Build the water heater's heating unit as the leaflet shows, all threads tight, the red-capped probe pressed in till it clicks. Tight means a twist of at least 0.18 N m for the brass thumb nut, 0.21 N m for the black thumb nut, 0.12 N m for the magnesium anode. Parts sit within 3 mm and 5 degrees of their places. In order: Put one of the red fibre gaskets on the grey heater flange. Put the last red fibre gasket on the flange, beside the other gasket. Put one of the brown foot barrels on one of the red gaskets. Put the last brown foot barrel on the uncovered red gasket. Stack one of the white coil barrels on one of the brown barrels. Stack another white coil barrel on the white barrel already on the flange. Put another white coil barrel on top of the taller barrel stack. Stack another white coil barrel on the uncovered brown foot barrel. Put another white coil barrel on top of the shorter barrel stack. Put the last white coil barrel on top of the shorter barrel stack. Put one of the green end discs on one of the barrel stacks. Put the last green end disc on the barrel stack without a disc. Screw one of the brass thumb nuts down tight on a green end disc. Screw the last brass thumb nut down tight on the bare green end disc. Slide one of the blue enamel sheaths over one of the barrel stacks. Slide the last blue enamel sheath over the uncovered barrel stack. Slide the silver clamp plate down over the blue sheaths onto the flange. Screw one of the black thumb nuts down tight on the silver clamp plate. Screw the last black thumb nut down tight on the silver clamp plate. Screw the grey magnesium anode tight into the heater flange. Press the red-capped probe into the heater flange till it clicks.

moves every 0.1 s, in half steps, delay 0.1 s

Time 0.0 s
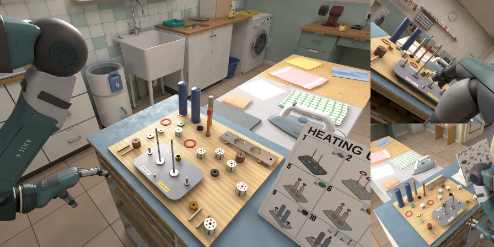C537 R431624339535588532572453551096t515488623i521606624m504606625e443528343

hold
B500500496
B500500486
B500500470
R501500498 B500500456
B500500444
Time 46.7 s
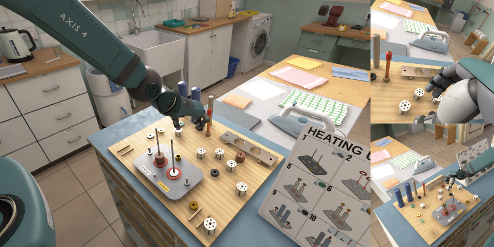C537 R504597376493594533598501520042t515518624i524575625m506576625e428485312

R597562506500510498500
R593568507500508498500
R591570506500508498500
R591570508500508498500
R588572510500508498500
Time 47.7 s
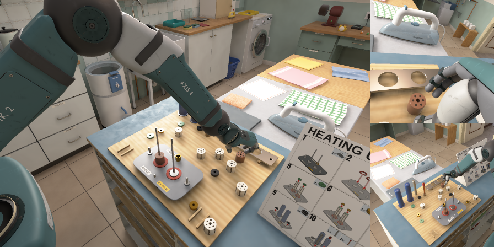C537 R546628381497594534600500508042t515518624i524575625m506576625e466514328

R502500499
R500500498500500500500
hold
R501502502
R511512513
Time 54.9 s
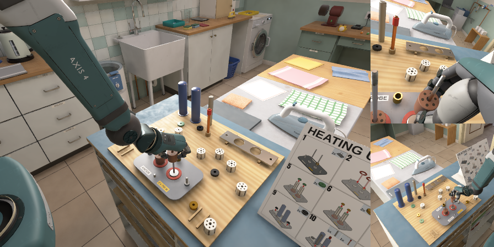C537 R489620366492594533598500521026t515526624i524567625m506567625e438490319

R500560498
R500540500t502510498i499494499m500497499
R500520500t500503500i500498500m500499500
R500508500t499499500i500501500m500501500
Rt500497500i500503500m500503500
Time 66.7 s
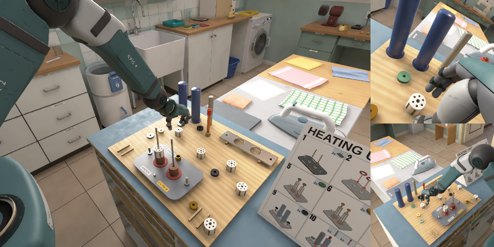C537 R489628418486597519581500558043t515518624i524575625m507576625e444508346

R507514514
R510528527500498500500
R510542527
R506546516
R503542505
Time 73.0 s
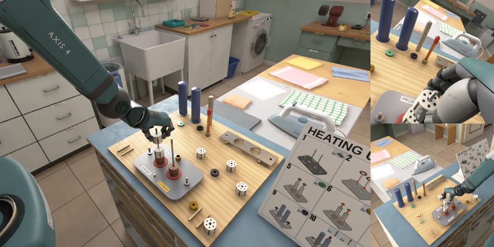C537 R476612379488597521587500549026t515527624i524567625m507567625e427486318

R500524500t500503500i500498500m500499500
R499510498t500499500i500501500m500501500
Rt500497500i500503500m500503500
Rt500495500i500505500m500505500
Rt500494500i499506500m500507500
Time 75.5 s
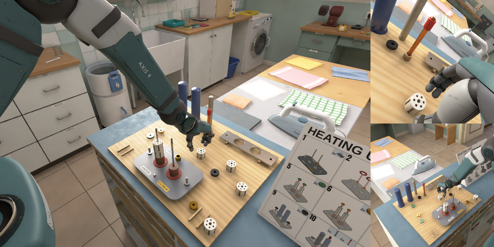C537 R510628387496600506583500556042t515519625i524575625m507575625e452504333

hold
hold
hold
R509514513
R517528523500498500500
R517542523
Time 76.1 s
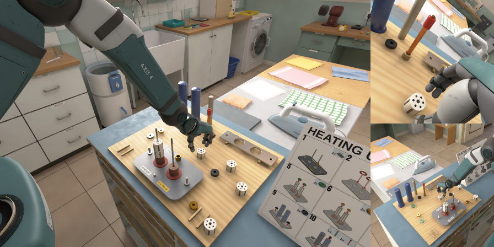C537 R512630388496600506583500556042t515519625i524575625m507575625e452505333

R511546513
R503542505
R500534502
R500518500
R500506500
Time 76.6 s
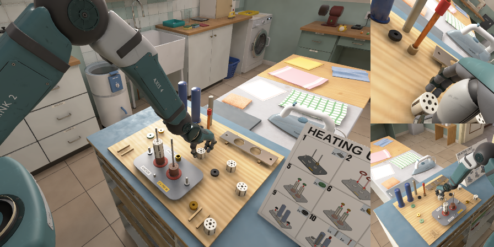C537 R514640391496600506583500556042t515519625i524575625m507575625e458513338

hold
Rt500506500i500496500m500495500
hold
Rt500506500i500496500m500495500
Rt500505500i500496500m500495500
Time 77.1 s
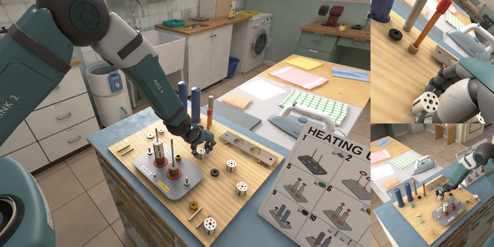C537 R514640391496600506583500556033t515523625i524572625m507571625e458513338

Rt500505500i500496500m500495500
Rt500500499i500496500m499500500
Rt500502499i500501500m500499499
Rt500507499i500499500m500497499
Rt501512497i500497499m500494498
Rt501513497i499495499m500493498
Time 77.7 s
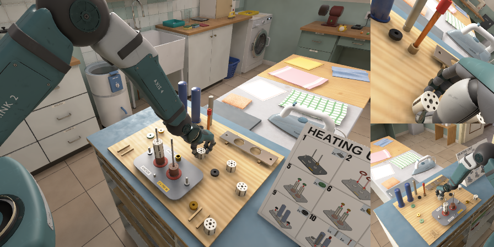C537 R514640391496600506583500556029t515525624i524569625m506569625e458513338

Ri499494499
hold
hold
R496476499t500512497
R490452498500498500500
R481426495t501513497m500493498
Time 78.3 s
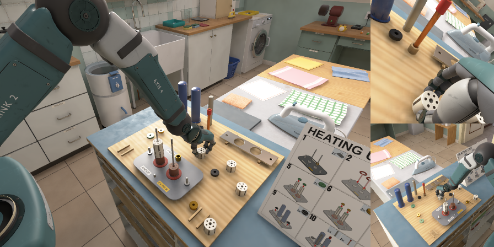C537 R513639391496600506583500556027t515527624i524569625m507568625e457512338

R473412493500498500500
R467406492500496500500
R462406488
R458408487500496502500
R456410487500496502500
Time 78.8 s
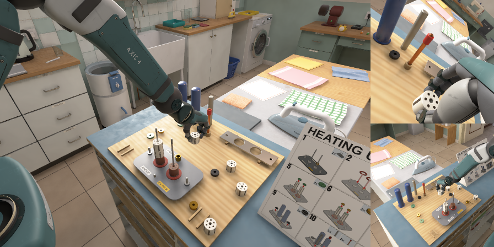C537 R506617389496600506581499559026t515527624i524569625m507568625e444497328

R448416485500494500500
R438422483500494500500
R427440480500492502500
R421456478500490502500
R431478481500492502500
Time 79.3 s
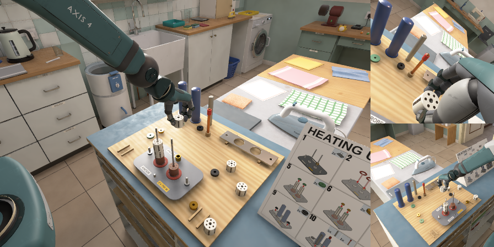C537 R491596384496600506578499563026t515527624i524569625m507568625e426485314

R446492486500494502500
R468500494
hold
R500500502500498500500
hold
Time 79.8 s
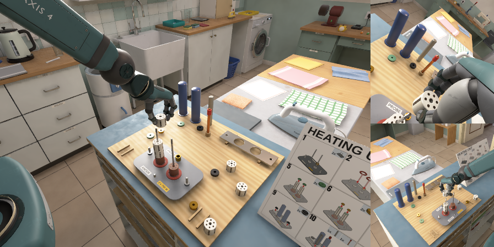C537 R480593381495600506575500566026t515527624i524569626m507568625e418482308

hold
R484504496500498500500
R471508493500496500500
R473510491
R488510497
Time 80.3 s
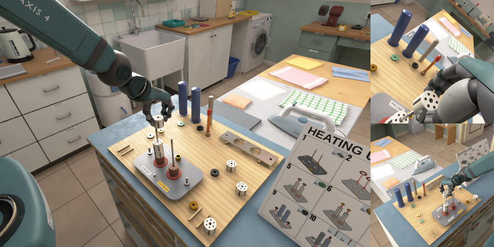C537 R477594380496600505574500568026t515527624i524569626m507568625e417482307

R498508500
R500506502
R498504500
R500504500
R502506500
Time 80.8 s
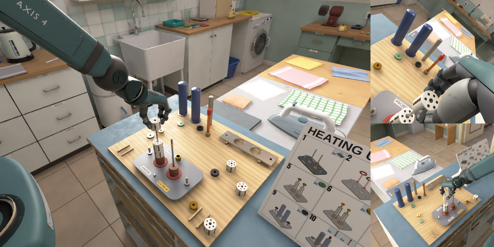C537 R475596380495600505573500568026t515527624i524569626m507568625e417482307

R500506500
hold
hold
hold
R500530500
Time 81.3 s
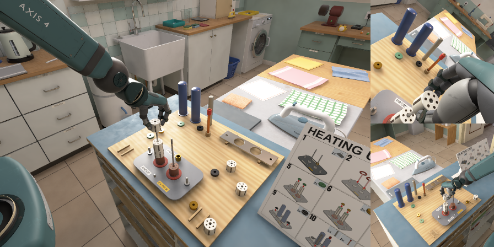C537 R475597380495600505573500568026t515527624i524569626m507568625e418482308

R500560500
R500566500
R500550500t500509498i500495499m499494498
R500526498500500500500t500503499i500498499m500498499
R500510500t500499500i500501500m500501500
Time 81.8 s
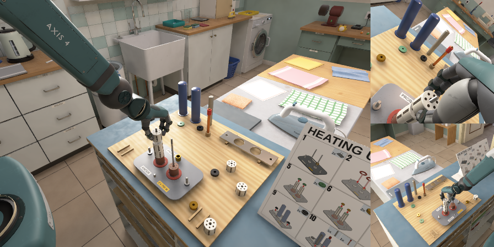C537 R475609380495600505573500568027t515527624i524569626m507568625e425485316

R500502500t500497500i499504500m501503500
Rt500496500i500505500m500505500
Rt500494500i500505500m500506500
R500500500t500496500i500502500m500503500
R500496500
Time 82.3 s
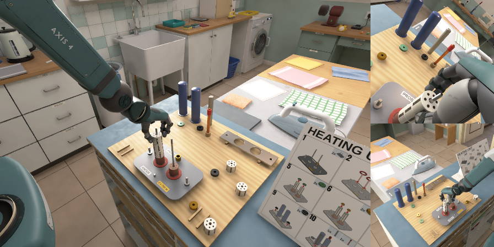C537 R475610379495600505573500568037t515522624i524574625m507574626e426486317

R500468500m500499500
R505440497500502500500t500498500i500501500m500501500
R527436490501512502500
R554454483505522503500
R581480483507530506500
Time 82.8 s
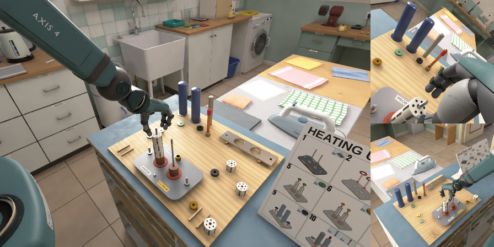C537 R477601379495600506576500566041t515519624i524575625m507575626e421483311

R597502483509534506500
R605520485509534506500
R607534485511534505500
R603548483512534503500
R596560481512532503500
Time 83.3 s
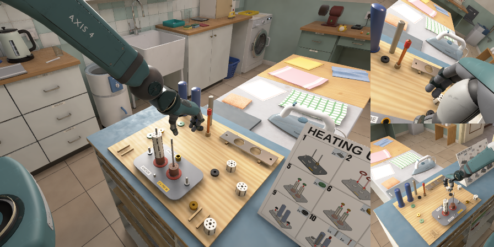C537 R501602376492598516591501541042t515519624i524575625m507576626e432487315

R590568479512530501500
R587574481512528501500
R585576480512526501500
R581574479512524501500
R565562481511520499500
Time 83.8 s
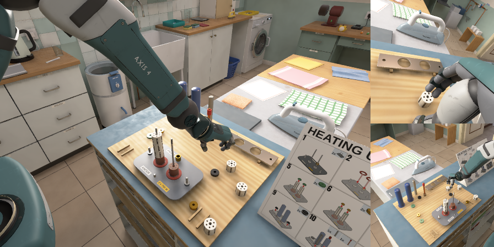C537 R524619372495596528599501516042t515519624i524575625m507576626e453499322

R547548485509514498500
R527526490504508499500
hold
hold
hold
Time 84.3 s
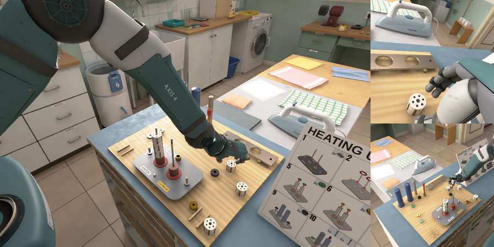C537 R535629370498594534600500505042t515519624i524575625m507576626e463508324

R512512511
R523526522500498500500
R523538522
R515544514
R506540508
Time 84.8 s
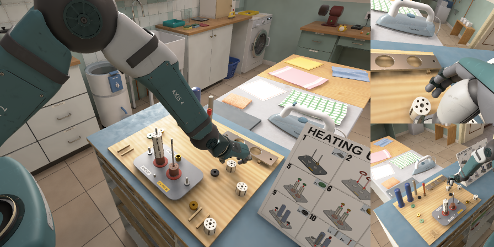C537 R539633373498594534600500506042t515519624i524575625m507576626e466513326

R501534502
R500520500
hold
hold
Rt500505500i500495500m499494500
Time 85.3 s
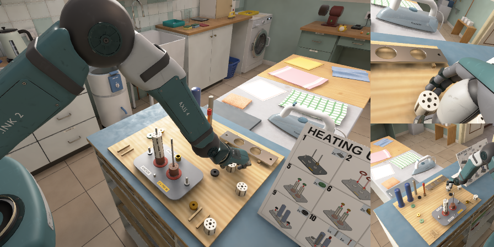C537 R539640374498594534600500506042t515519624i524575625m507576626e469518328

hold
Rt500505500i500495500m500494500
Rt500504500i500495500m500494500
Rt500504500i500495500m500494500
Rt500504500i500495500m500499500
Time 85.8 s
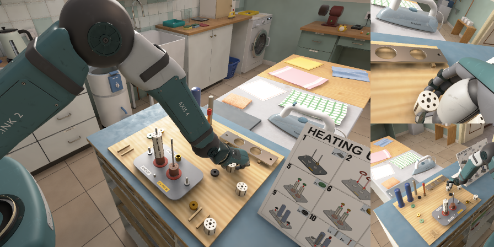C537 R539640374498594534600500506029t515524624i524568626m506568626e469518328

Rt500501500i500499500m500498499
Rt501506498i500498499m500496498
Rt501511497i499495498m500493497
Rt501514496i499493498
Rt501513497
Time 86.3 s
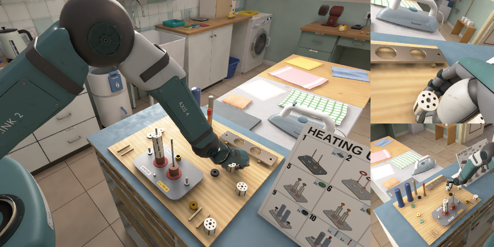C537 R539641374498594534600500506026t515525624i524567625m506566625e469518328

Rm500494498
hold
hold
R490480498
R477458494500498500500
R453438490
